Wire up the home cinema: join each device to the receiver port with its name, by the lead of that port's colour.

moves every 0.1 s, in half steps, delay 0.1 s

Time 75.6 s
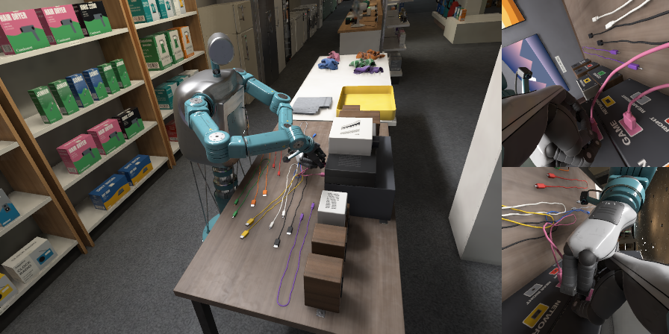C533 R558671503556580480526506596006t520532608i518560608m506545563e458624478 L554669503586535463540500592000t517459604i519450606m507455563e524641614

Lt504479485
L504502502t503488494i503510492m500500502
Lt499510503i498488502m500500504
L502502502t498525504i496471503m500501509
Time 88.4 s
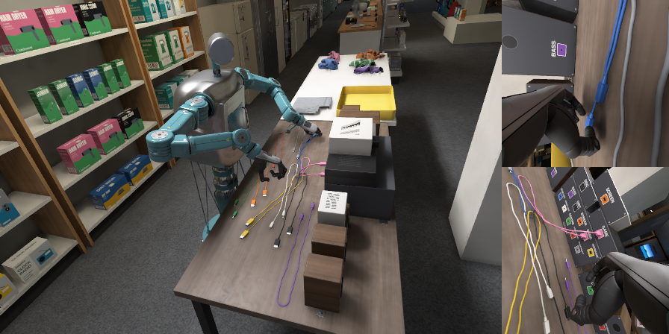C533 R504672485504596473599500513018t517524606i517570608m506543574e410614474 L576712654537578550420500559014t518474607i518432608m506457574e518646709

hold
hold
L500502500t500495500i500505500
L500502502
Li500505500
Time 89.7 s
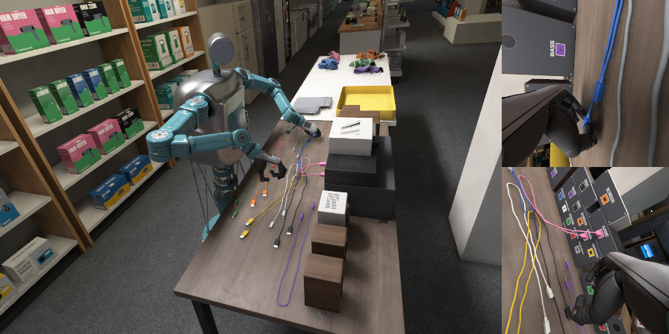C533 R504672485504596473599500513018t517524606i517570608m506543574e410614474 L576711654537578550420500560002t517467607i518443609m506457574e518646710

L495420482500528500500t502488493i503512492
L492420471500540500500t502486493i503513492m500500497
L489426461500546500500m500500497
L486436455500548500500t502483491i504516490m500500497
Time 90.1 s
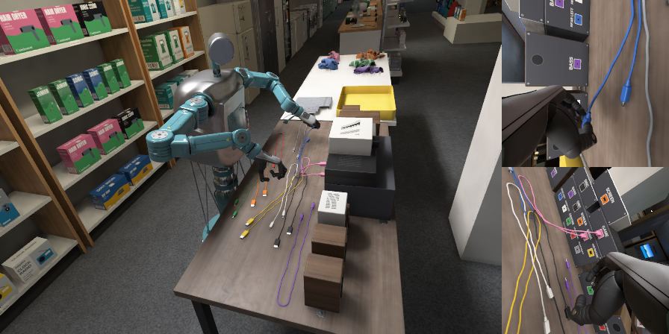C533 R504672485504596473599500513018t517524606i517570608m506543574e410614474 L576695650546578542433500574001t518466606i518443608m506456571e517637715

L486444451500548500500t502481488i504518487m500500497
L486452447500548500500t503478486i505521485m500500497
L485458445500550500500t503475483i505523482m500500497
L483464443500550500500t504473481i506525480m500500497
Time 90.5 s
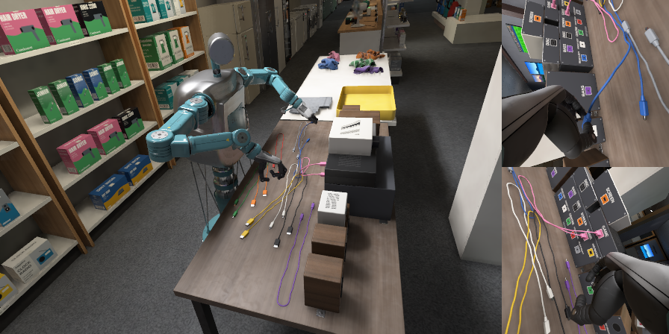C533 R504672485504596473599500513018t517524606i517570608m506543574e410614474 L573683639558578523463500593001t518466606i519443608m507456567e516630718

L483466441498548500500t504472479i506525478m500500497
L481470435498548500500m500499498
L480476429500548500500e530490477
L478486422500546500500
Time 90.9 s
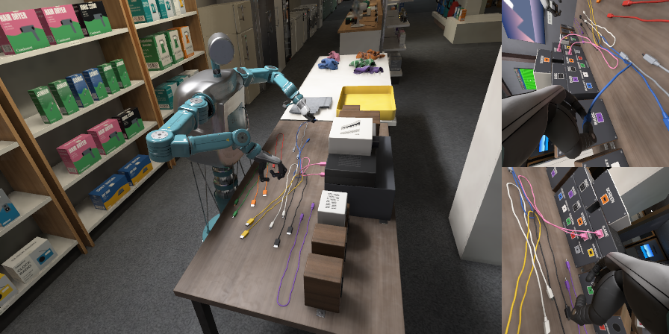C533 R504672485504596473599500513018t517524606i517570608m506543574e410614474 L570675625563578500499500600001t518466607i519443609m507456563e519628717

L477496420500544500500
L481506433500534500500t503475482i505523480m500499499
L484510451500522500500t503479486i505521484m500499498
L492506475t502483489i504517488m500499497
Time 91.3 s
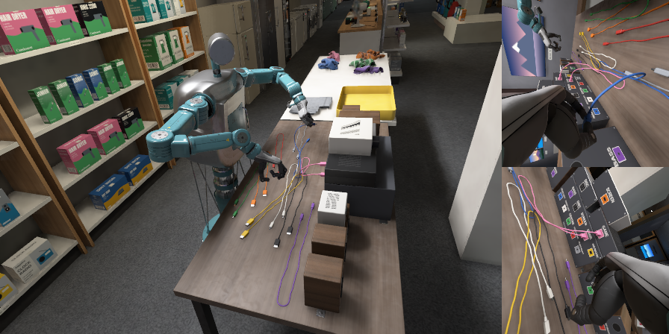C533 R504672485504596473599500513018t517524606i517570608m506543574e410615474 L565674608560578481529500596001t518465607i519443609m507455563e527629708

L497502492t502487492i503514491
Lt501487492m500500501
hold
hold
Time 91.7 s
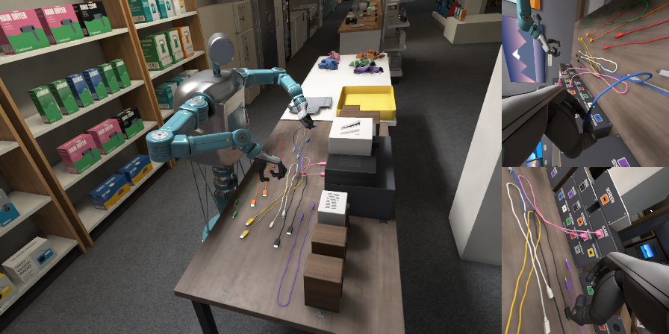C533 R504672485504596473599500513018t517524606i517570608m506543574e410615474 L564675605559578479533500594002t518466607i518444609m507454561e529630706

B500506500
B500516500
B499529500
B499540500
